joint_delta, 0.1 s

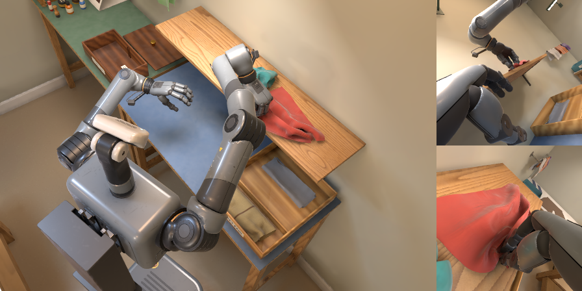R joints 123 23 -116 66 119 -102 146, 624 -66 1217, 1 0 -100, -9 -100 -1, 0, tips 16 37 124, 24 50 125, 6 50 124, -13 47 121. L joints 5 36 14 106 115 -73 -61, 528 223 1110, 27 -72 -64, -23 60 -77, 70, tips 17 -3 123, 27 -89 125, 6 -90 125, -16 -90 121. Torso joints 759. Base. Camera -198 -447 2259, 48 31 -82, 61 -79 5

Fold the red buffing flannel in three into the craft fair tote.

R497499498499500501499500t506536482i498479490m500492495r500501500 L501500499499499500501501t500500500i500500500m500501500r500501500 B500500500
